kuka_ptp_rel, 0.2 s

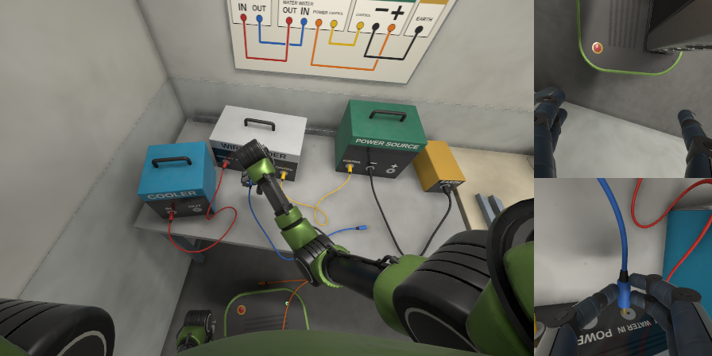R joints -26 17 95 -23 -112 -65, 553 0 988, 21 34 -92, 3 93 35, 9, tips 0 -12 144, 12 15 146, -12 13 147. L joints -11 -35 80 7 -85 8, 36 216 653, -1 0 -100, -100 0 1, 126, tips 0 75 145, 12 -74 147, -12 -74 147. Torso joints 729. Base. Head -7 57. Camera 100 -7 1722, 54 -6 -84, -12 -99 0

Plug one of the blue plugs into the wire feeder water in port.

R: PTP_REL {A1 -0.01, A2 5.15, A3 -11.61, A4 4.12, A5 3.48, A6 6.55}
R: GRIP(0.0)
L: PTP_REL {A1 -0.17, A2 -0.02, A3 0.01, A4 0.11, A5 0.03, A6 0.12}
